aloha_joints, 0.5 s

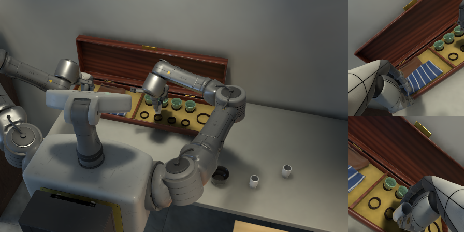R joints 80 32 -78 82 -130 69 -105, 690 3 113, -1 0 -100, 100 0 -1, 23, tips 15 29 134, 26 68 135, 7 69 135, -11 46 60. L joints 98 74 -123 124 42 -44 95, 610 286 162, -9 0 -100, -100 -1 9, 9, tips 17 -38 135, 24 -63 135, 6 -63 136, -11 -64 132. Torso joints 741. Base. Camera -555 -356 1382, 68 16 -72, 24 -97 2
[1.705, 1.293, -2.144, 2.169, 0.741, -0.771, 1.665, 0.08, 0.017, -0.038, 0.135, 0.024, -0.063, 0.135, 0.006, -0.063, 0.136, -0.011, -0.064, 0.132, 1.390, 0.555, -1.364, 1.432, -2.270, 1.206, -1.838, 0.22, 0.015, 0.029, 0.134, 0.026, 0.068, 0.135, 0.007, 0.069, 0.135, -0.011, 0.046, 0.060, 0.741, 0.000, 0.000, 0.000]

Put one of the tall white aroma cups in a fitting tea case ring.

[1.706, 1.292, -2.144, 2.170, 0.741, -0.772, 1.666, 0.08, 0.017, -0.039, 0.135, 0.024, -0.063, 0.135, 0.006, -0.063, 0.136, -0.012, -0.064, 0.132, 1.402, 0.366, -1.368, 1.201, -2.288, 1.166, -1.864, 0.08, 0.016, 0.042, 0.131, 0.025, 0.061, 0.133, 0.007, 0.062, 0.133, -0.011, 0.046, 0.061, 0.741, 0.000, 0.000, 0.000]
